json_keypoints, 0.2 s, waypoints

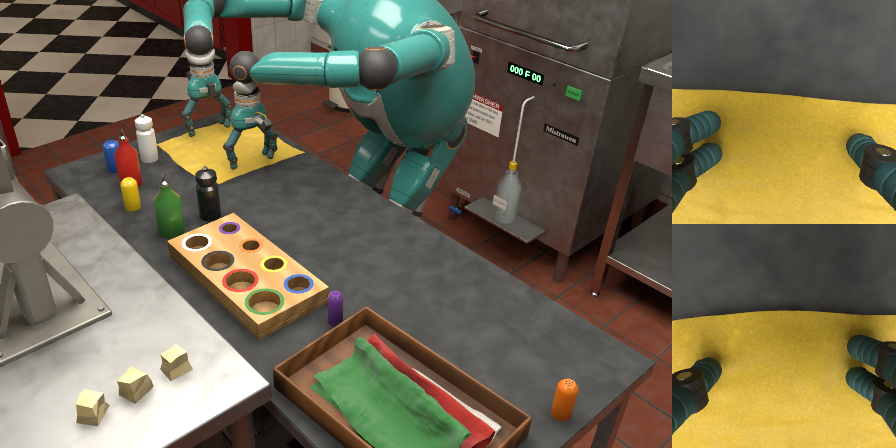R 569 -107 25, 0 0 -100, -100 3 0, 81, tips 0 -50 145, 12 48 146, -12 49 147. L 578 103 25, 1 -1 -100, 100 -3 1, 81, tips 0 50 145, 12 -48 146, -12 -49 147. Base. Camera 1412 1410 902, -53 -62 -57, -76 64 0
{"right": {"points": [569.3, -107.2, 144.6, 619.6, -108.4, 24.5, 518.6, -105.6, 24.7], "thumb": [0.0, -49.7, 145.3], "index": [11.5, 48.2, 146.3], "middle": [-11.5, 48.6, 146.5]}, "left": {"points": [576.8, 104.0, 144.6, 628.1, 102.0, 25.0, 527.0, 104.5, 24.3], "thumb": [0.0, 49.7, 145.4], "index": [11.5, -48.3, 146.4], "middle": [-11.5, -48.8, 146.6]}, "base": [0.0, 0.0, 0.000]}

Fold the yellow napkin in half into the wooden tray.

{"right": {"points": [569.2, -107.2, 139.6, 619.8, -108.3, 19.5, 518.4, -105.7, 19.7], "thumb": [0.0, -50.0, 145.2], "index": [11.5, 48.6, 146.3], "middle": [-11.5, 49.0, 146.5]}, "left": {"points": [576.7, 104.0, 138.6, 628.3, 101.9, 19.0, 526.8, 104.5, 18.2], "thumb": [0.0, 49.9, 145.4], "index": [11.5, -48.7, 146.4], "middle": [-11.5, -49.2, 146.6]}, "base": [0.0, -0.1, 0.000]}
